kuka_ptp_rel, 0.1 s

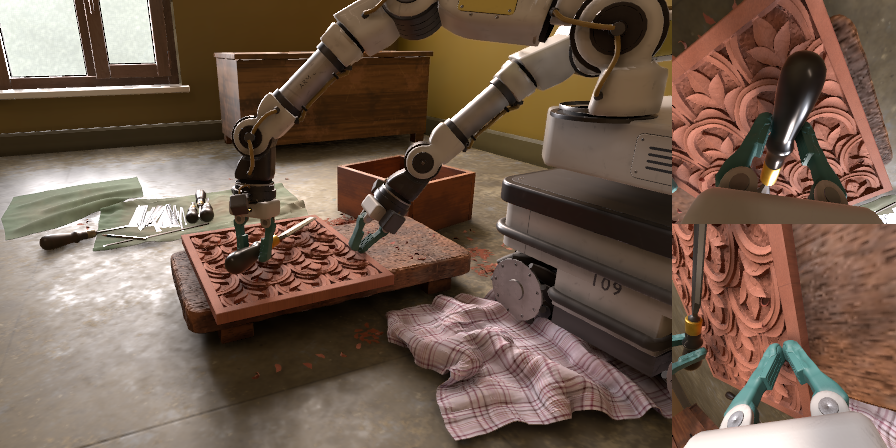R joints -64 87 -5 46 16 12 54, 358 384 109, 26 51 -82, 2 -85 -53, 0. L joints 34 74 -24 67 23 43 72, 374 580 130, -9 11 -99, 77 64 0, 23. Torso joints 24. Camera -360 810 457, 83 -44 -35, -47 -88 -1

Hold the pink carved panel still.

L: PTP_REL {A1 -0.05, A2 0.27, A3 0.04, A4 -0.14, A5 0.04, A6 -0.13, A7 0.10}
L: GRIP(0.0)
